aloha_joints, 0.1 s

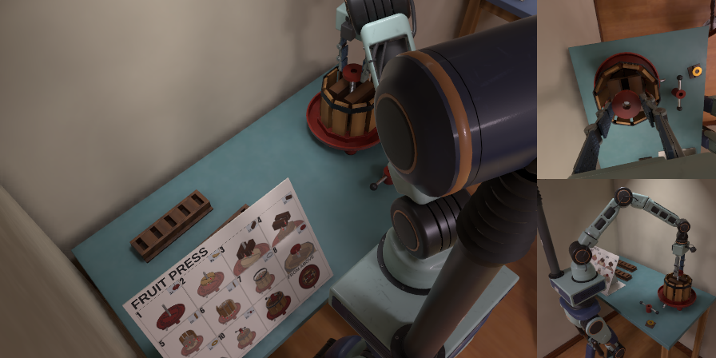R joints 18 42 -26 84 20 58 34, 495 -325 1010, 0 -1 -100, -99 -13 0, 57. Torso joints 424. Base. Camera -132 437 1919, 47 -33 -82, -66 -75 -7
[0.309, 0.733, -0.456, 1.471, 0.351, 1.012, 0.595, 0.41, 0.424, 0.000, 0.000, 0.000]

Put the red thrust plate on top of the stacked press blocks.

[0.312, 0.741, -0.452, 1.480, 0.355, 0.994, 0.589, 0.34, 0.424, 0.000, 0.000, 0.000]
